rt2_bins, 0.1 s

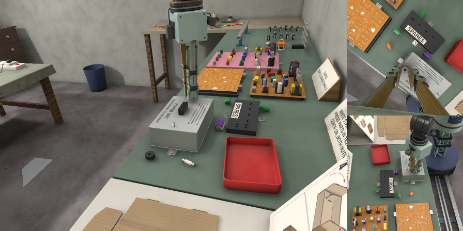R 704 -449 98, 0 0 -100, -86 -50 0, 24. Camera -7 -659 417, 82 32 -48, 32 -94 -9

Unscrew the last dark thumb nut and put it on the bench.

0 128 128 128 128 128 128 235
